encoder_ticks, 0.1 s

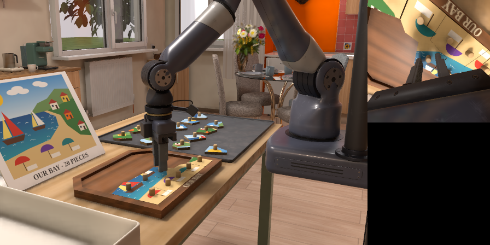R joints -49 47 83 0 50 -1, 378 364 43, 0 -1 -100, -77 64 0, 30. Torso joints 505. Base. Camera -79 1138 376, 44 -87 -24, -89 -45 0
1492,2588,2993,2044,2616,2037,30,505,0,0,2048

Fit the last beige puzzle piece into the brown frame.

1516,2564,2993,2044,2641,1990,30,505,0,0,2048
